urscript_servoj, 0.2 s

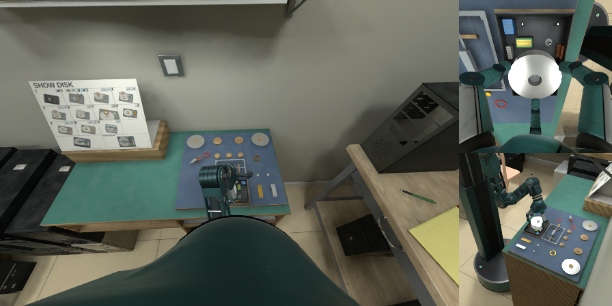R joints -20 2 134 -25 -103 -153, 384 61 919, 0 0 -100, -94 35 0, 91, tips 0 -55 153, 46 26 153, -46 27 152. Torso joints 690. Base. Head 7 54. Camera 103 9 1576, 58 7 -81, 12 -99 0
servoj([-0.3426, 0.0358, 2.3460, -0.4362, -1.7918, -2.6688])
rq_move(98)
set_thumb([0.000, -0.055, 0.153])
set_index([0.046, 0.026, 0.153])
set_middle([-0.046, 0.027, 0.152])
set_torso([0.690])
set_base([0.000, 0.000, 0.0000])
set_head([0.1218, 0.9431])

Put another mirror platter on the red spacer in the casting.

rq_move(99)
set_thumb([0.000, -0.056, 0.153])
set_middle([-0.046, 0.027, 0.153])
set_base([0.000, 0.000, -0.0005])
